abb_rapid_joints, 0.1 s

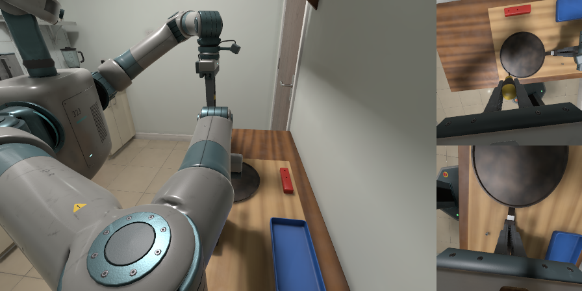R joints 91 45 -90 124 -89 91 4, 495 -195 67, 0 0 -100, 96 -26 0, 8. L joints 123 27 -99 108 119 -87 64, 510 80 265, 0 0 -100, -24 -97 0, 29. Torso joints 602. Base. Camera 455 -623 505, 9 87 -49, 99 -12 -2
T_ROB_R: MoveAbsJ [90.9,45.0,-89.5,124.1,-88.9,90.6,4.4], vmax, fine, tool0;
T_ROB_R: g_MoveTo 7.9;
T_ROB_L: MoveAbsJ [122.6,26.7,-99.4,108.0,119.2,-87.2,64.4], vmax, fine, tool0;
T_ROB_L: g_MoveTo 28.7;
Set_torso [602.4];
Set_base [0.0,0.0,0.0];

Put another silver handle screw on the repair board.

T_ROB_R: MoveAbsJ [91.3,45.0,-89.3,124.2,-88.4,90.8,4.4], vmax, fine, tool0;
T_ROB_R: g_MoveTo 0.0;
T_ROB_L: g_MoveTo 0.1;
Set_base [-0.1,-0.1,0.0];
